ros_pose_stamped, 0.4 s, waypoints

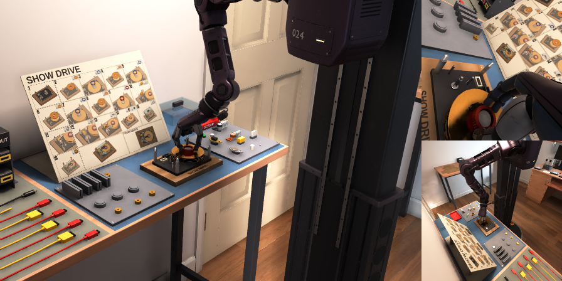R 120 -404 59, 2 -2 -100, 78 -63 2, 31, tips 13 15 105, 20 59 105, 5 59 105, -8 36 47, -18 35 43. Base. Camera 1024 763 754, -59 -69 -41, -78 63 6
pose: {position: {x: 0.1197, y: -0.4041, z: 0.0590}, orientation: {x: 0.902, y: 0.432, z: 0.004, w: 0.011}}
gripper: {position: 0.0307}
thumb: {thumb_x: 0.0129, thumb_y: 0.0154, thumb_z: 0.1048}
index: {index_x: 0.0204, index_y: 0.0586, index_z: 0.1054}
middle: {middle_x: 0.0048, middle_y: 0.0588, middle_z: 0.1052}
ring: {ring_x: -0.0083, ring_y: 0.0357, ring_z: 0.0475}
little: {little_x: -0.0184, little_y: 0.0349, little_z: 0.0429}
base: {forward: 0.0000, left: 0.0000, turn_left: 0.000}

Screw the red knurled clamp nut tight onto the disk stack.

pose: {position: {x: 0.1201, y: -0.4040, z: 0.0593}, orientation: {x: 0.740, y: 0.672, z: 0.008, w: 0.009}}
gripper: {position: 0.0409}
thumb: {thumb_x: 0.0129, thumb_y: 0.0114, thumb_z: 0.1048}
index: {index_x: 0.0203, index_y: 0.0644, index_z: 0.1055}
middle: {middle_x: 0.0048, middle_y: 0.0645, middle_z: 0.1052}
ring: {ring_x: -0.0084, ring_y: 0.0350, ring_z: 0.0480}
little: {little_x: -0.0181, little_y: 0.0350, little_z: 0.0429}
base: {forward: 0.0000, left: -0.0001, turn_left: 0.000}
